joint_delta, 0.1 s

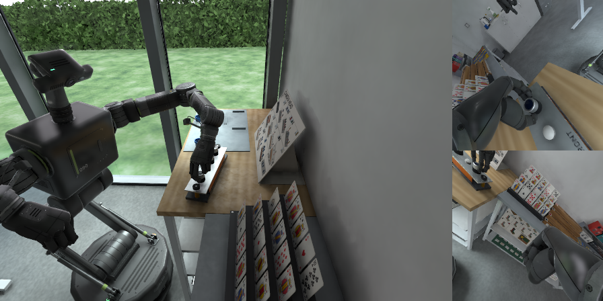R joints 121 93 -78 137 -82 80 -152, 344 -307 166, -1 0 -100, 94 33 0, 0, tips 21 44 80, 17 48 125, 6 43 74, -10 40 66, -22 39 59. L joints 110 44 -96 93 124 -65 -49, 499 117 88, 0 1 -100, 4 100 1, 38, tips 15 -20 124, 24 -74 125, 6 -73 125, -10 -41 61, -22 -40 55. Torso joints 182. Base. Camera 838 -506 654, -29 78 -55, 94 33 -3

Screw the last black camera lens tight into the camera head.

R496501495501495495499500t500500500i500500500m500500500r500500500l500500500 L572544411618362656830500t500500500i500500500m500500500r500502503l501500503 T503 B500500500
